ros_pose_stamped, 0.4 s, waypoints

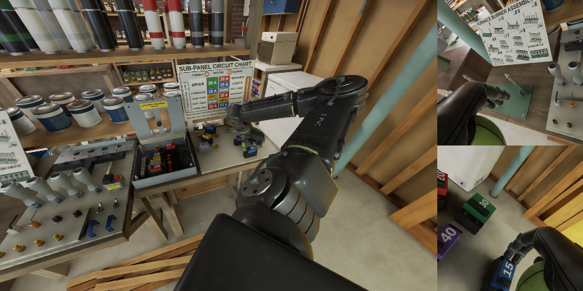R 182 -611 901, 0 1 -100, -67 -75 0, 43, tips 15 17 124, 23 76 125, 6 76 125, -10 40 66, -22 39 59. L 574 137 1146, 0 0 -100, -100 0 0, 96, tips 15 12 123, 21 -106 124, 4 -106 125, -13 -107 122, -28 -104 102. Base. Head -61 40. Camera 63 -77 1355, 37 -67 -64, -88 -48 0
right_pose: {position: {x: 0.1817, y: -0.6110, z: 0.9014}, orientation: {x: -0.934, y: 0.357, z: 0.003, w: 0.003}}
right_gripper: {position: 0.0435}
right_thumb: {thumb_x: 0.0146, thumb_y: 0.0173, thumb_z: 0.1241}
right_index: {index_x: 0.0235, index_y: 0.0757, index_z: 0.1252}
right_middle: {middle_x: 0.0060, middle_y: 0.0758, middle_z: 0.1250}
right_ring: {ring_x: -0.0101, ring_y: 0.0402, ring_z: 0.0658}
right_little: {little_x: -0.0215, little_y: 0.0393, little_z: 0.0594}
left_pose: {position: {x: 0.5740, y: 0.1369, z: 1.1455}, orientation: {x: 0.708, y: -0.707, z: -0.001, w: 0.001}}
left_gripper: {position: 0.0960}
left_thumb: {thumb_x: 0.0150, thumb_y: 0.0120, thumb_z: 0.1231}
left_index: {index_x: 0.0211, index_y: -0.1056, index_z: 0.1242}
left_middle: {middle_x: 0.0040, middle_y: -0.1062, middle_z: 0.1253}
left_ring: {ring_x: -0.0126, ring_y: -0.1069, ring_z: 0.1215}
left_little: {little_x: -0.0282, little_y: -0.1044, little_z: 0.1022}
base: {forward: 0.0000, left: 0.0000, turn_left: 0.000}
head: {pan: -1.066, tilt: 0.697}

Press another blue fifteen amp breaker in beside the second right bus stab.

right_pose: {position: {x: 0.1821, y: -0.6106, z: 0.8975}, orientation: {x: -0.934, y: 0.357, z: 0.002, w: 0.003}}
right_gripper: {position: 0.0198}
right_thumb: {thumb_x: 0.0181, thumb_y: 0.0494, thumb_z: 0.1160}
right_index: {index_x: 0.0225, index_y: 0.0597, index_z: 0.1222}
right_middle: {middle_x: 0.0060, middle_y: 0.0607, middle_z: 0.1209}
right_ring: {ring_x: -0.0101, ring_y: 0.0402, ring_z: 0.0628}
right_little: {little_x: -0.0206, little_y: 0.0393, little_z: 0.0562}
left_pose: {position: {x: 0.5738, y: 0.1374, z: 1.1456}, orientation: {x: 0.708, y: -0.707, z: -0.001, w: 0.001}}
base: {forward: -0.0002, left: -0.0001, turn_left: 0.000}
